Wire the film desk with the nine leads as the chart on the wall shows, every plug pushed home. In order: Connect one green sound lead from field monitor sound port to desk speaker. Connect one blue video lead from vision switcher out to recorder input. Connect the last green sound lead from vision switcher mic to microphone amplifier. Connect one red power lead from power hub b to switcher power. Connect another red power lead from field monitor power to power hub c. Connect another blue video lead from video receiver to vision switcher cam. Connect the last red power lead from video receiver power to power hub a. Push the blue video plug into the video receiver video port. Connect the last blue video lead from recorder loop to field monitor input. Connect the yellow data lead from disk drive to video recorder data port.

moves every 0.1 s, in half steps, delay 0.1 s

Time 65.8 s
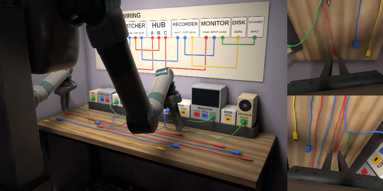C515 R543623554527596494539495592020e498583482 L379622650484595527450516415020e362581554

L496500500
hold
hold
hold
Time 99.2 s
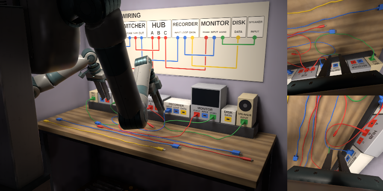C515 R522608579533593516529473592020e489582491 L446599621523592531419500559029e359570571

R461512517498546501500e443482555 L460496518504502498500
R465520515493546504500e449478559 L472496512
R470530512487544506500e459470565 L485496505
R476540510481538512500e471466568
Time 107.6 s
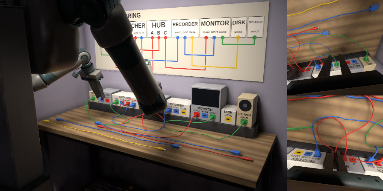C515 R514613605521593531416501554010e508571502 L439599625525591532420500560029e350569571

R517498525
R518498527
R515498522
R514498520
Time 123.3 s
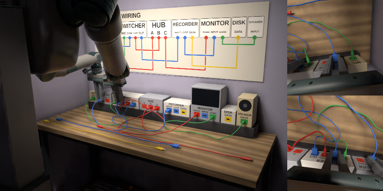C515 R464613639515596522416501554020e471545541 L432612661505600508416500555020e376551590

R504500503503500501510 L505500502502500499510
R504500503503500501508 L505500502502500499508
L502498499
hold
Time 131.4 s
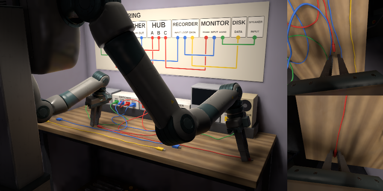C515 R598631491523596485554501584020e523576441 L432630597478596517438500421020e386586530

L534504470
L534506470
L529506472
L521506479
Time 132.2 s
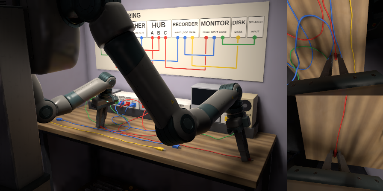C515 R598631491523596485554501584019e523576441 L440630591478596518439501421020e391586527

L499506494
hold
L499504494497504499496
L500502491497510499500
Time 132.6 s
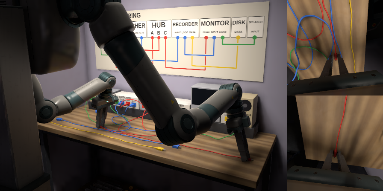C515 R598631491523596485554501584019e523576441 L440630591478596518439501421020e391586527

L497502490498514501500
L497502490498514501500
L496504493498512501500
L497506495
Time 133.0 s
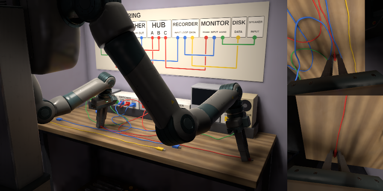C515 R598631491523596485554501584019e523576441 L441630590479596519434501425016e389586527

hold
L497506495
hold
hold
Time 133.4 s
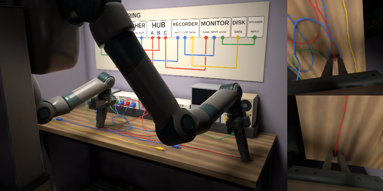C515 R598631491523596485554501584019e523576441 L440630590480596520432501427016e388586527

L497506495494502496500
L498506496489502492500
L498508496484504486500
L498508496479504481500
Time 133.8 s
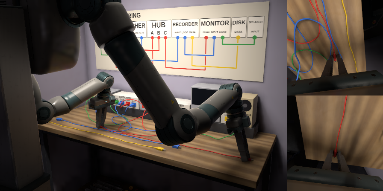C515 R598631491523596485554501584019e523576441 L440630590483597517431501427016e388586527

L498508496479504481500
L498508496484504486500
L500506496489502492500
L500506496
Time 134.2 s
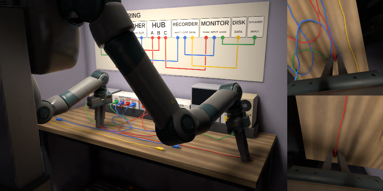C515 R598631491523596485554501584019e523576441 L440630591493599508430501428016e387587528

hold
L500506496497502499500
hold
hold
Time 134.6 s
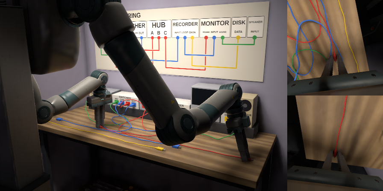C515 R598631491523596485554501584019e523576441 L440630591494600507430501428016e387586528

R498500501500500500480 L500506496498500501484
hold
hold
hold
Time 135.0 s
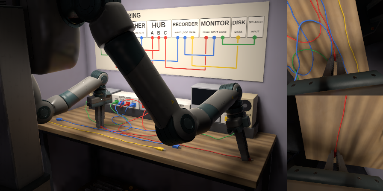C515 R598631491523596484554501584010e523576441 L441630591494600507430501428010e387586528

R498494501504500498500 L499500494501502497500
R496484502509500496500 L499490494504502494500
R495462507517498489500 L503468496512502488500e479506486
R491438513525498483500 L508440503521502479500e472508480
R486428540529494481500 L515428522522506478500
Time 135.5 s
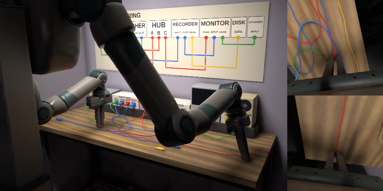C515 R598629491525596489554496584010e522576439 L441629590497599510430505429010e385587526

R482434576524488486500 L525432550519512479500
R483446609518482491500 L533446580512516488500
R484456631511478495500e523496564 L540456599507518492500
R483460638507476496500 L543462606504520494500
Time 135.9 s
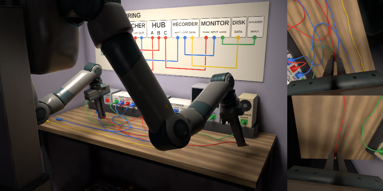C515 R596618502534594504547479585011e519578438 L445617597509597520427521434010e383587529

R480462635507474496500 L541462605504522494500
R472462632508474498500 L534462599504522494500
R461464629506472499500 L528462593504524496500e514458591
R446466625504470500500 L520466586503526496500
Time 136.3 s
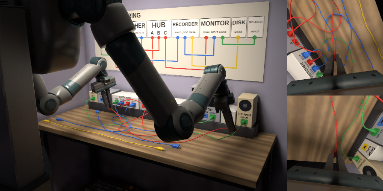C515 R593612525534593513534475591011e523577451 L453612615514597520420524444010e389581545

R432472619502466499500 L511472577502530499500
R413478608500464500500 L501480564498532501500
R398484595496462500500 L489486550497532504500
R385488584494460501500e487502546 L480490537498532505500
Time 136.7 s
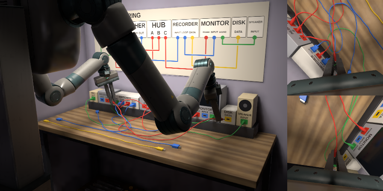C515 R583607546531593520517474595011e523576463 L456607629518597518412524459010e389574559

R378494574492460502500e484502544 L472494525499534507500
R375496567492460502500e481502543 L470496520499534507500
R374496565492460502500 L469498518497534508500
R372498566491460500500 L470498517497534508500
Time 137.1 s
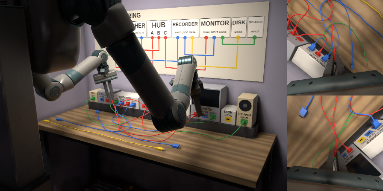C515 R563606560526594522494478597011e520577471 L452606634517598514405520477010e386570566

R372496566493460499500 L469500518498534510500
R372496566492460497500 L469498518500534509500
R374496565492460497500 L469498518500534509500
R374496565492460497500 L469498518500534509500
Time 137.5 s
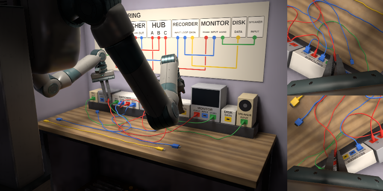C515 R542606571522595523471483594011e515577479 L447606638514599510401515496010e382567572

R374498565492462497500 L469496518500534509500
R374500565492462497500e467490568 L469498518501534511500
R375502567494460496500 L470498517503534510500
R378506569494460496500 L469498518503534510500
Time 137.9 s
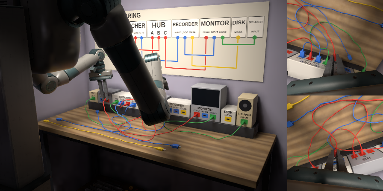C515 R521606583519596523450489586011e509577490 L442606641510599507402509516010e378564577

R379514571494460496500 L470496517502534508500
R385518575494462496500 L470498517502534508500
R393524577495462494500 L474502520504534507500
R423524578497464495500 L483510524504530507500
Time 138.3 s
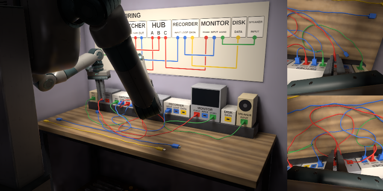C515 R500608596516596523431494572011e501574502 L437606644506600507407504536010e375561581

R465518573498470496500 L497522526503526505500
R501512564500476500500 L510528524501520502500
R521508552501482502500 L515528522502516499500
R522504536503488501500 L512520516502510499500
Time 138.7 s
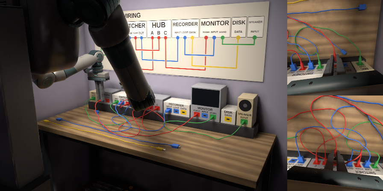C515 R491612609514596523419498558011e497569512 L436610649504600507414500551010e374558584

R513500518
L503502501
hold
hold
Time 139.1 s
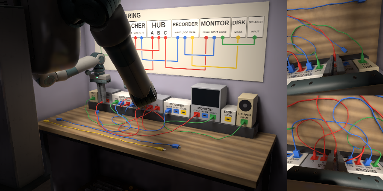C515 R494613614513596524416497554011e499567515 L437613651505600507416500554010e375557585

hold
hold
hold
R503498496 L501496497
L503496496
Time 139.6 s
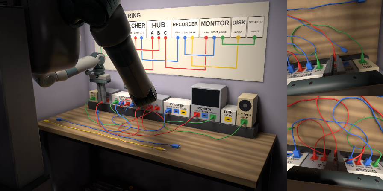C515 R494613614513596524416497554011e499567515 L437613651505600507416500554010e375557585

R503498496 L504496496
hold
hold
hold
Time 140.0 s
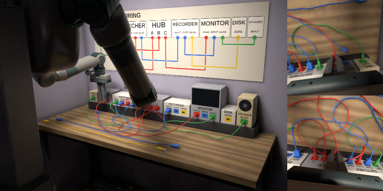C515 R495613614513596524416497554011e499567515 L438613651505600507416500554010e376557585

R506498504 L503496505498500501500
R512498510498500501500 L506496513497500504500
R515498517 L512496519
R515496522 L514498520
R514498520 L515498522
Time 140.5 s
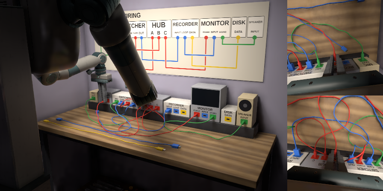C515 R496613615512596524416497554011e499565516 L439612653504600506416500554010e379554586

R514496520 L515496522
R517500525 L517498525
R520500528 L518498527
L517498525
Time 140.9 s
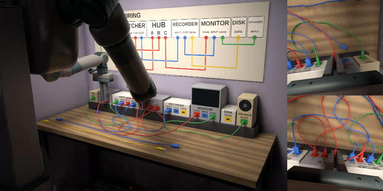C515 R497613617511597522416498554011e499563520 L440612655502600504416500555010e383551588

R513500518
R507500510 L507498510
R504500503 L503498501
R503500501 L500498500
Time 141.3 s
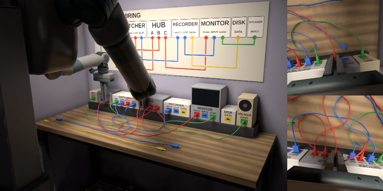C515 R498613618511597522416498554011e499561521 L441613656502600504416499554010e385549589

hold
hold
hold
L504482503501500497513
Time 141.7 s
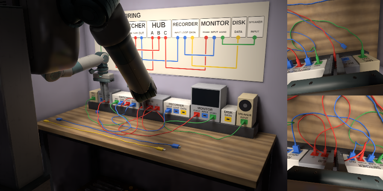C515 R498613618512597523416498554011e499563520 L441613656503600505416499555010e383551588

L501468502503498496500
L493450499504490496500
L479450495504478496500
L472464494505468493500
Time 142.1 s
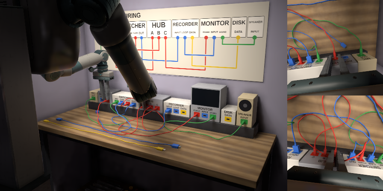C515 R498613618512597523416497554011e499563519 L441608656504600506415500553023e381551589

L470480497507462492500
L465492497507458492500
L464496500508456494500
L466500499508456494500
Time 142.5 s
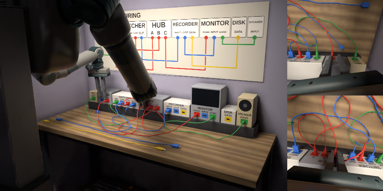C515 R498613618512597523416497554011e499563519 L435604656507599511406502535023e376556586

L466502499510456493500
L466508499511456495500
L468516498509456496500
L476534501507462496500e493522477
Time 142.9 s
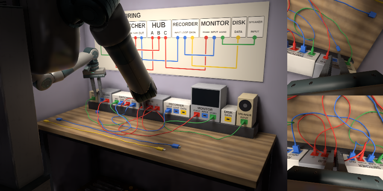C515 R498613618512597523416497554011e499563519 L429604656507598518401505509023e371561581

L485554501505470497500e498518479
L494572501503478501500
L498578501503482501500
L502568499501488502500
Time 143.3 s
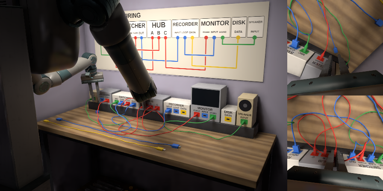C515 R498613618512597523416497554011e499563519 L426613657505597523401507490023e370565577

L500554500500492500500
L502532499
L502514499502498499500
hold
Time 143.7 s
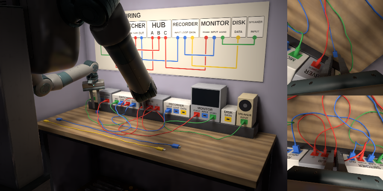C515 R498613618512597523416497554011e499563519 L426623657503597523402507484023e372567575

hold
hold
L500508500500500500504
L500516500
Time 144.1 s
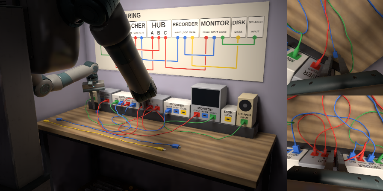C515 R498613618512597523416497554011e499563519 L426623657503597523402507483023e372567574

L499524498500498500500
L501528497
L501526497
L501522497
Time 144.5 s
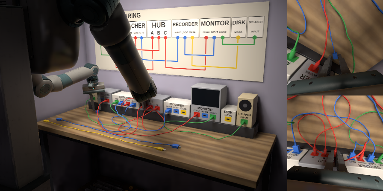C515 R498613618512597523416497554011e499563519 L426627657503597523402507483027e373568574

L499514498
hold
hold
hold
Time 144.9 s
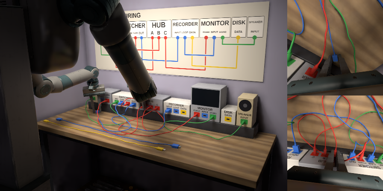C515 R498613618512597523416497554011e499563519 L426630657503597523402507482027e373568573

L500500500500500500472
hold
hold
hold
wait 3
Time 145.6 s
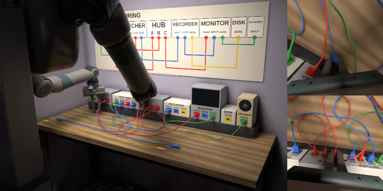C515 R498613618512597523416497554011e499563519 L426630657503597523402507482020e373568573

hold
L501494497501504502500
L500488496501508502500
L498474492501518502500
L497460490499528503500
L496450488499536503500
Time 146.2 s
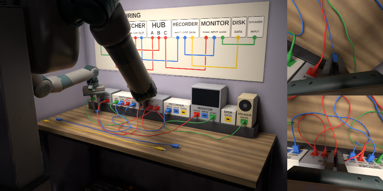C515 R498613618512597523416497554011e499563519 L426629657503597524401506487020e372568573

L499450489499542503500
L500454491500544504500
L505458491500546504500
L504462494500546504500
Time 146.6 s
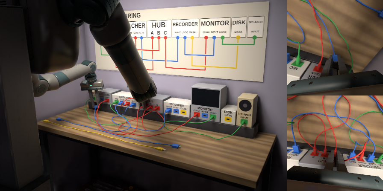C515 R498613618512597523416497554011e499563519 L426621655507597523401504510020e367567575

L506464495500546504500
L508468498500544504500
L511472504500542504500
L512482507502538504500
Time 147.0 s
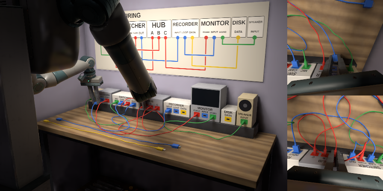C515 R498613618512597523416497554011e499563519 L426615654510597521407501536020e363564579

L512488512501528502500
L509494509500518500500
L506498504500510500500
L503498501
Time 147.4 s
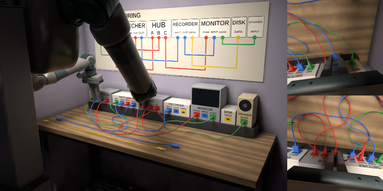C515 R498613618512597523416498554011e499563519 L428613656512597519415500553020e363561582

hold
hold
L505498506
L512498514
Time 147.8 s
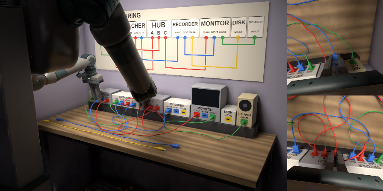C515 R498613618512597523416498554011e499563519 L429613656512597519416500554020e363561582

L514498520
L514498520
L514498520
L515498522
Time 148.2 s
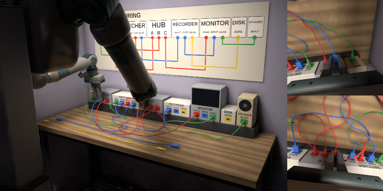C515 R498613618512597523416498554011e499563519 L431613660512598518416500554020e366559584

L517498525
L520498530
hold
R501498502
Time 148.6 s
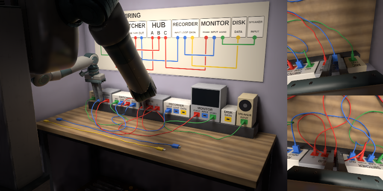C515 R498613618512596524416497554011e499562520 L431613660510598515416500555020e369556586

L512498521
L504498507
L501498502
L503498501
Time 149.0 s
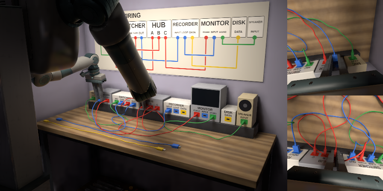C515 R498613618512597523416498554011e499562520 L432613661511598517416500554020e369556586

hold
hold
R505500502502500499519 L504496503502500499510
L504496503502500499509
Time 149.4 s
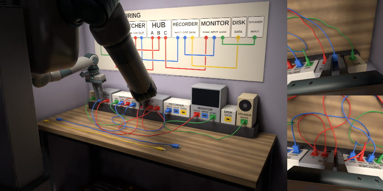C515 R498613618512597523416498554011e499563519 L432613661511598518416500554020e368557585

R502500499 L503498501
hold
L499496494
hold
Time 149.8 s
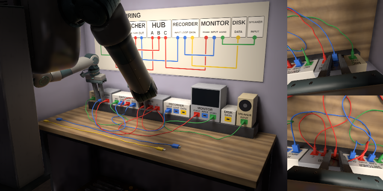C515 R498613619512596523416498554030e499563519 L432613662512598519416500554029e368557585

hold
hold
hold
hold
hold
